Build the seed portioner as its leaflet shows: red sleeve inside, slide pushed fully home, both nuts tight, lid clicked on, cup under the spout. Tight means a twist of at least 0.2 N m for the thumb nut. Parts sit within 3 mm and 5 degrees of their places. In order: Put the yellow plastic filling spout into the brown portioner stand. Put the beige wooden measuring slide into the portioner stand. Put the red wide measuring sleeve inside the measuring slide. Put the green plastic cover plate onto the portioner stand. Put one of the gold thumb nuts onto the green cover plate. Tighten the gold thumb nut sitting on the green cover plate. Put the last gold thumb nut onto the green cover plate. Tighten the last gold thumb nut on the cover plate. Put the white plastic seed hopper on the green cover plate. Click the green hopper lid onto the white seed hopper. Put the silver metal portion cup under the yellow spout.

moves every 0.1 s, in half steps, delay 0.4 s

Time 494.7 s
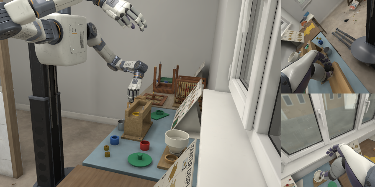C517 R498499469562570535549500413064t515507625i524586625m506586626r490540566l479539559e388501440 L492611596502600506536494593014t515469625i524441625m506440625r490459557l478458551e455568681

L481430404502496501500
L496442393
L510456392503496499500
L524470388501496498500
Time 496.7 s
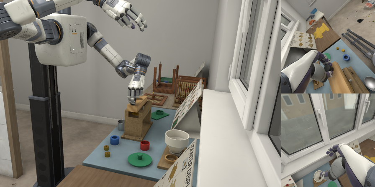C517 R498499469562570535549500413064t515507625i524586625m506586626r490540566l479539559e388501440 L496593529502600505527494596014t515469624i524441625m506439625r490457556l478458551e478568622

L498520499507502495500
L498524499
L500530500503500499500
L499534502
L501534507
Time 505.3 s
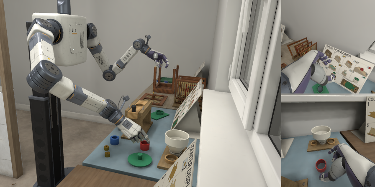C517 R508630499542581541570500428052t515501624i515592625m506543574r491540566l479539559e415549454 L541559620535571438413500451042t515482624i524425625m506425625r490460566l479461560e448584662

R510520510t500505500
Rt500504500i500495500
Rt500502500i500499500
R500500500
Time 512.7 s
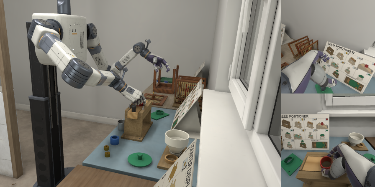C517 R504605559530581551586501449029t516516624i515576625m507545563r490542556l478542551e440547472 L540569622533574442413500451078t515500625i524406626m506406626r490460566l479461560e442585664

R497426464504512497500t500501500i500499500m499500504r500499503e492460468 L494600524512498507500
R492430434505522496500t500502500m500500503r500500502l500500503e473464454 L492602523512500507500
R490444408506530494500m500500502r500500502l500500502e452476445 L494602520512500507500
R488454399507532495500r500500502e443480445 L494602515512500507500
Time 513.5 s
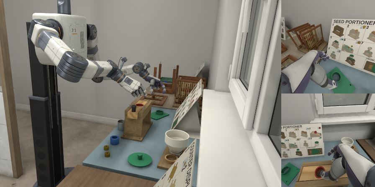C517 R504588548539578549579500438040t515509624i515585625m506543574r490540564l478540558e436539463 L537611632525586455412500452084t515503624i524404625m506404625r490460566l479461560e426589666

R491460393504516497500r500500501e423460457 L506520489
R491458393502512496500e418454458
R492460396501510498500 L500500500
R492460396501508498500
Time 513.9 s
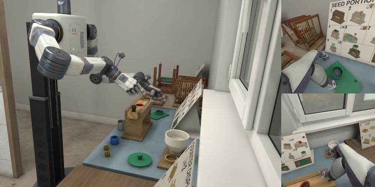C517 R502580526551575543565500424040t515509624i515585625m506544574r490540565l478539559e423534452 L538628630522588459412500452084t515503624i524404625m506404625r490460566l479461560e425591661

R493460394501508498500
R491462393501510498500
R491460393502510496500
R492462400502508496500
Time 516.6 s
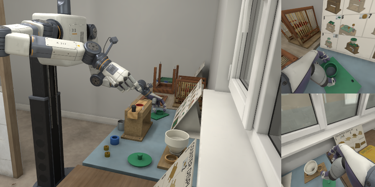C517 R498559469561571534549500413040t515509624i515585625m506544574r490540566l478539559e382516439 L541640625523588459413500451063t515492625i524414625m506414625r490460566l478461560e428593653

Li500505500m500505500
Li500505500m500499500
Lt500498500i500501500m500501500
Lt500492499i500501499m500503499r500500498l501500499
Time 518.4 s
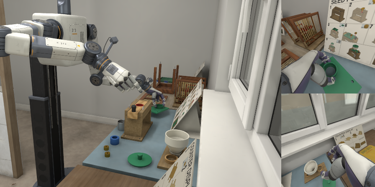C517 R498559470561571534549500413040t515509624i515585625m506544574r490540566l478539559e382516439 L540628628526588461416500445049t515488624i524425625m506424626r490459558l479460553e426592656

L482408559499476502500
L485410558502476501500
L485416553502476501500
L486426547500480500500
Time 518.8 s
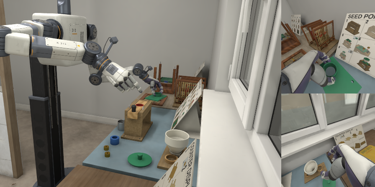C517 R498559470561571534549500413040t515509624i515585625m506544574r490540566l478539559e382516439 L537610640533588466427501432049t515488624i524425625m507424626r490458556l478459551e425592658

L490444536499484502500
L494468520e517492511
hold
L499498502500500500500
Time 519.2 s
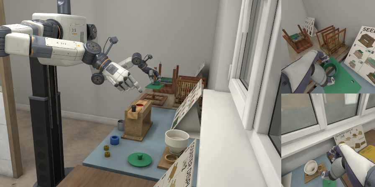C517 R498559470562571534549500413040t515509624i515585625m506544574r490540566l478539559e382516439 L534592652538588472439501420049t515488624i524425625m507424626r490457555l478458550e428591659

hold
hold
B500498500
B500491500
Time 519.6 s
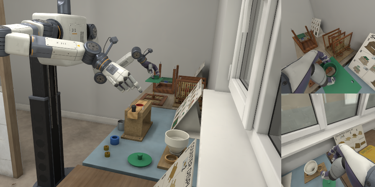C517 R498559470562571534549500413040t515509624i515585625m506544574r490540566l478539559e382516439 L532584657539588474445500416049t515488624i524425625m507424626r490457555l478458550e432589661

B500481500
B500469500
B499459500
Lt502487499 B499451500
B500443500
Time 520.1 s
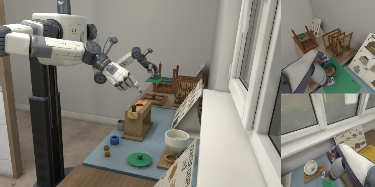C517 R498559469561571534549500413040t515509624i515585625m506544574r490540566l478539559e381516438 L532585656539588474445500416049t515488624i524425625m507424626r490457555l478458550e431589660

B501437501
B500433501
B499430500
B499428500
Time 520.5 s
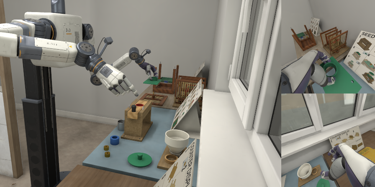C517 R493559454561571534549500413040t515509624i515585625m506544574r490540566l478539559e377516424 L527585641539588474445500416049t515488624i524425625m507424626r490457555l478458550e427589645

B500427500
B500429500
B500433500
B500438501
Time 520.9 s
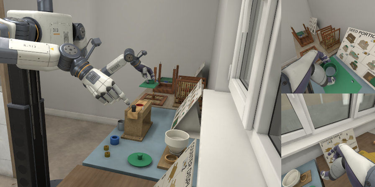C517 R486559428561571535549500413040t515509624i515585625m506544574r490540566l478539559e370516398 L520585615539588474445500416049t516488624i524425625m506424626r490457555l478458550e419589619

B500444501
B500451500
B500459500
B499469500
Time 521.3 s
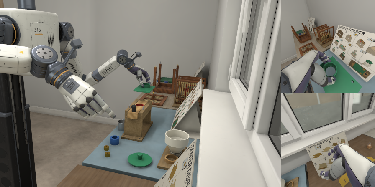C517 R478559400561571535549500413040t515509624i515585625m506544574r490540566l478539559e362516370 L512584587539588475445500416049t516488624i524425625m506424626r490457555l478458550e411589591

B500479500
hold
hold
hold
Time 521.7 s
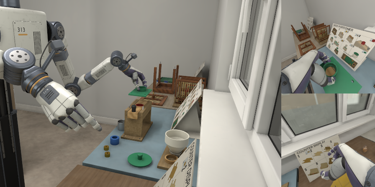C517 R472559380561571535549500413040t515509624i515585625m506544574r490540566l478539559e356516350 L506584567539588475446500416049t516488624i524425625m506424626r490457555l478458550e406589571

hold
hold
hold
hold
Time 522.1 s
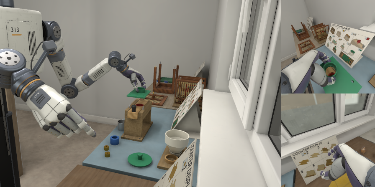C517 R471559374561571535549500413040t515509624i515585625m506544574r490540566l478539559e355516345 L505584562539588475446500416049t516488624i524425625m506424626r490457555l478458550e404589566

hold
hold
hold
hold
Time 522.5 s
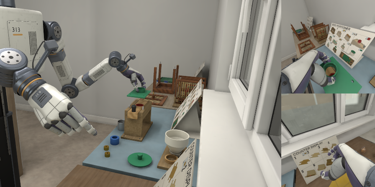C517 R471559375561571535549500413040t515509624i515585625m506544574r490540566l478539559e355516345 L505584563539588475445500416049t516488624i524425625m506424626r490457555l478458550e404589567

L497518489
L496540482
L495552484
L497548494
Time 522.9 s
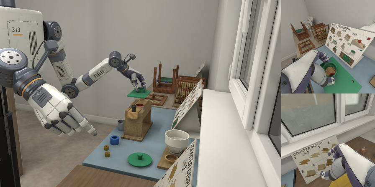C517 R471559375561571535549500413040t515509624i515585625m506544574r490540566l478539559e355516345 L505584563539588475445500416049t516488624i524425625m506424626r490457555l478458550e404589566

L498530499
hold
hold
hold
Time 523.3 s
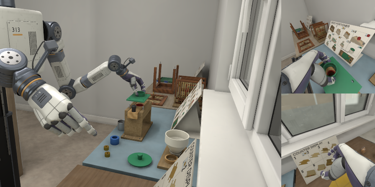C517 R471559375561571535549500413040t515509624i515585625m506544574r490540566l478539559e355516345 L504591560539588475445500416049t516488624i524425625m506424626r490457555l478458550e401591564

hold
hold
hold
L503506504498500499500
L503512506
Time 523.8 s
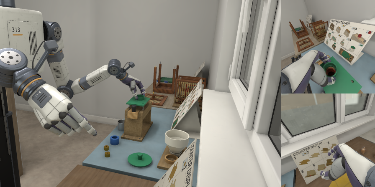C517 R471559375561571535549500413040t515509624i515585625m506544574r490540566l478539559e355516345 L504595560539588475445500416049t516488624i524425625m506424626r490457555l478458550e398591564

L502514505
L501512503
L500512500
L500516500
L498520499
L498522499
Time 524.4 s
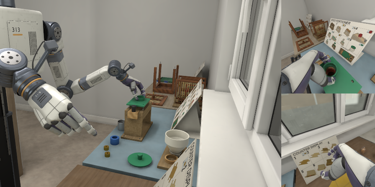C517 R471559375561571535549500413040t515509624i515585625m506544574r490540566l478539559e355516345 L505596561540588474445500416049t516488624i524425625m506424626r490457555l478458550e398592564

hold
L500506500
L500500500
hold
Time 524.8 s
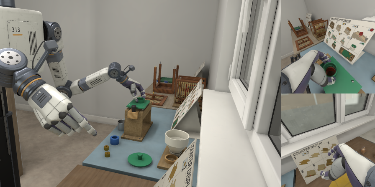C517 R471559375561571535549500413040t515509624i515585625m506544574r490540566l478539559e355516345 L505600561540588474445500416049t516488624i524425625m506424626r490457555l478458550e396592563

hold
Lt500493500i499503500m500503499
Lt500499500i500500501m500501500
Lt500502500i500498500m500498500
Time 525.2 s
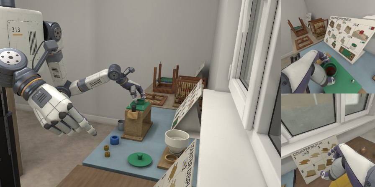C517 R471559375561571535549500413040t515509624i515585625m506544574r490540566l478539559e355516345 L505602561540588474445500416051t516489625i524424626m507423626r490457555l478458550e395592562

Lt500504500i500496500m500496500
Lt500508500i500489500m500488500r500501502l500501501
Lt500506500i500490500m500490500r500504504l501502505
Lt499501500r500501505l500501504
Lm500499500r500501503l500500504
Lr500499504l501501504
Lt500499500r500500504
L500498500l501501503
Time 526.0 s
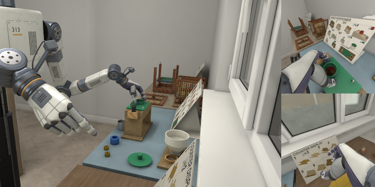C517 R471559375561571535549500413040t515509624i515585625m506544574r490540566l478539559e355516345 L505602561540588474445500416068t516496625i524413626m507413626r490460559l478460553e395592563

L500496500r500500502
L500476500r500500502e510496512
L499446497500502500500
L492426482503510504500r500501501
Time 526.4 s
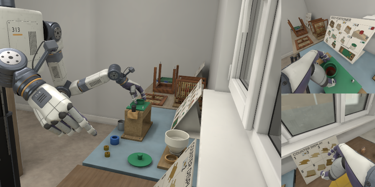C517 R471559375561571535549500413040t515509624i515585625m506544574r490540566l478539559e355516345 L505602561540588474445500416067t515494625i524412626m507412626r490459564l479461558e395592563

L482432454505522507500
L471446432509532509500i500501500
L466462420510538510500
L463480417510540510500e513492514
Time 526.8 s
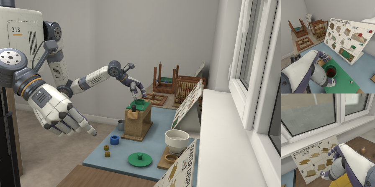C517 R471559375561571535549500413040t515509624i515585625m506544574r490540566l478539559e355516345 L504595560540588474445500417067t515494625i524412626m507412626r490459566l479461559e397591564

L465494418511540508500
L465508418513540509500
L465522418514538508500
L465536418513538505500
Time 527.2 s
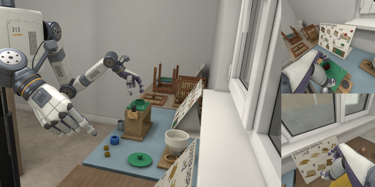C517 R471559375561571535549500413040t515509624i515585625m506544574r490540566l478539559e355516345 L498585547528592472428501431066t515494625i524413626m507412626r490460566l479461559e402590566

L463548417514538503500
L462554418514538503500
L463558417514538503500e487502502
L465558418514538503500
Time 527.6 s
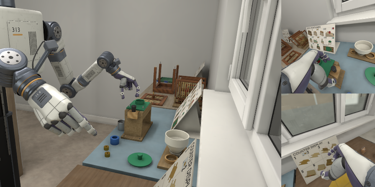C517 R471559375561571535549500413040t515509624i515585625m506544574r490540566l478539559e355516345 L490587530516596475412502452066t515494625i524413626m507412626r490460566l479461559e403589568

L463558417514540503500
L463556417514538503500
L461556416514538503500
L463556417512538502500
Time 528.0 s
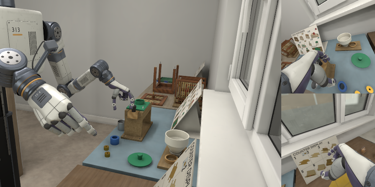C517 R471559375561571535549500413040t515509624i515585625m506544574r490540566l478539559e355516345 L483598514508598483403504478066t515494625i524413626m507412626r490460566l479461559e400590567

L465556418512538502500
L466568427512534502500
L476582444511526501500
L486582467506516501500e496502495
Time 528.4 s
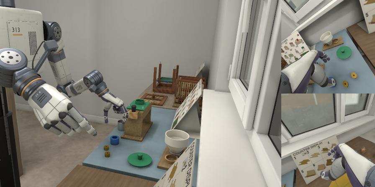C517 R471559375561571535549500413040t515509624i515585625m506544574r490540566l478539559e355516345 L475610497502600492400503505066t515494625i524413626m507412626r490460566l479461559e400591564

L493568487e495500502
L498544499
hold
hold
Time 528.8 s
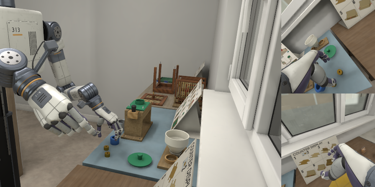C517 R471559375561571535549500413040t515509624i515585625m506544574r490540566l478539559e355516345 L469625484500600500403500526066t515494625i524413626m507412626r490460566l479461559e400592560

hold
L500500500
hold
hold
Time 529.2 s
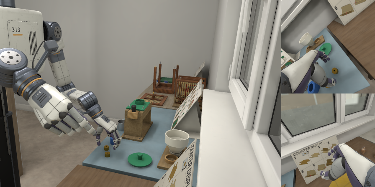C517 R471559375561571535549500413040t515509624i515585625m506544574r490540566l478539559e355516345 L468632484500600500404500527066t515494625i524413626m507412626r490460566l479461559e399592560

L500524500t500489500i500511500m500512500
L502546501
L501554503t500490500i500511500m500513500
L501542503t500492500i500506500m500506500
L500526500t500497500i500504500
Lt500497500
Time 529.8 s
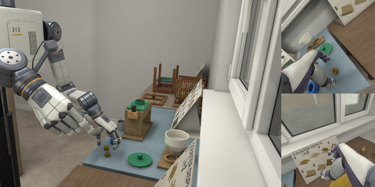C517 R471559375561571535549500413040t515509624i515585625m506544574r490540566l478539559e355516345 L469634484500600500404500527061t515492625i524416626m507415626r490460566l479461559e399592560

Lt500497499i500503499m500502499
Lt500498500i500501500m500500499
hold
L500502500t500496500i500505500m500504500
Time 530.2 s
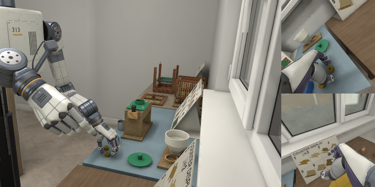C517 R471559375561571535549500413040t515509624i515585625m506544574r490540566l478539559e355516345 L469642484500600500404500527038t515480625i524427626m507428626r490460566l479461559e398593559

L500506500t500495500
L500508500t500495500i500506500
Lt500495500i500505500m500505500
L500502500t500495500i500505500
Lt499500500i500506500m500505500
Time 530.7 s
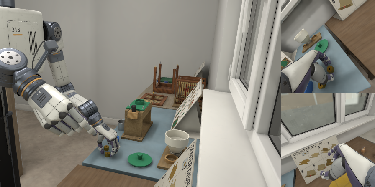C517 R471559375561571535549500413040t515509624i515585625m506544574r490540566l478539559e355516345 L469643484500600500404500527033t515477625i524430626m507429625r490460566l479461559e398593559

Lt500498500i499501500m499500500
Lt501493498i499502499m500502499r500500499
Lt501488496i499503498m500503498r500500497l500500498
Lt501487496i499506498m500505498
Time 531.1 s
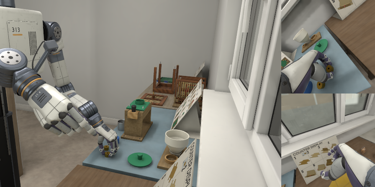C517 R471559375561571535549500413040t515509624i515585625m506544574r490540566l478539559e355516345 L469644484500600500404500527021t515472625i524437626m507435625r490460566l479461559e397593559

Lr500500497l501500497
Lr500500497
Lr500500497l501499498
L501496503r500500497l500500498
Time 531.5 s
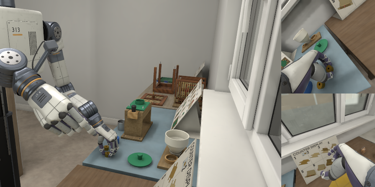C517 R471559375561571535549500413040t515509624i515585625m506544574r490540566l478539559e355516345 L469644484500600500404500527019t515471624i524437626m506436625r490460565l479461559e397593559

L503474504500498500500
L506448510500496500500r500499497l500500498
L520426526500490500500e517494516
L535420548500484500500
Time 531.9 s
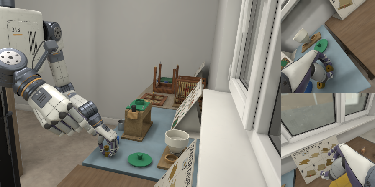C517 R471559375561571535549500413040t515509624i515585625m506544574r490540566l478539559e355516345 L469644484500600500404500527019t515470624i524437626m506436625r490460561l479461556e397593559

L546416563500478500500r499499498l500499498
L547416566500476500500
L547416564500476500500
L549414565500476500500t500490498r500498499l500499499
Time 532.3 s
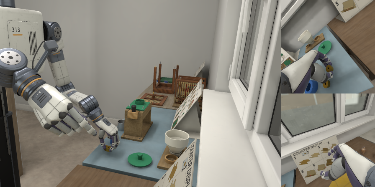C517 R471559375561571535549500413040t515509624i515585625m506544574r490540566l478539559e355516345 L470635486500600500403500524019t515470624i524438626m506436625r490460558l479460553e399592561

L547416566502476501500
L547418566502478501500e547484509
L548416567502476501500e552480509
L548416567500476500500e554480506
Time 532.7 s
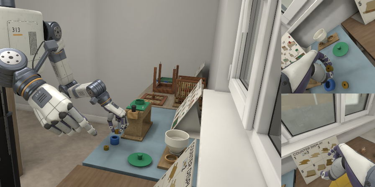C517 R471559375561571535549500413040t515509624i515585625m506544574r490540566l478539559e355516345 L479618499500600499400500509019t515470624i524438626m506436625r490459556l478459551e404590564

L551424570500474500500
L555436575500474500500
L560458582502470501500
L562480588502468501500
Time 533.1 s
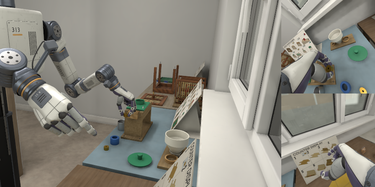C517 R471559375561571535549500413040t515509624i515585625m506544574r490540566l478539559e355516345 L489601512500600500400500492019t515471624i524438625m506436625r490457556l478459551e412587566

L555512579500472500500
L543538559501478498500
L521550532
L508546511
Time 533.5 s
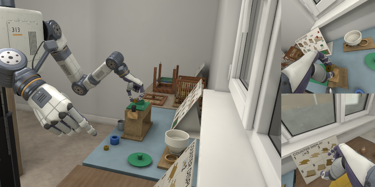C517 R471559375561571535549500413040t515509624i515585625m506544574r490540566l478539559e355516345 L500588527500600499403500474019t515471624i524438625m506436625r490457556l478459551e422584567

L500528500
L499512497500500500500t502489497
hold
hold
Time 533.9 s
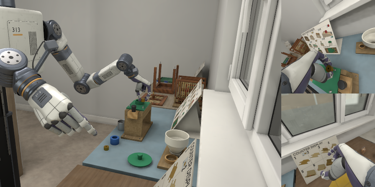C517 R471559375561571535549500413040t515509624i515585625m506544574r490540566l478539559e355516345 L509594540500600500409500459019t515471624i524438625m506436625r490457556l478459551e422583568

hold
hold
hold
L501506498
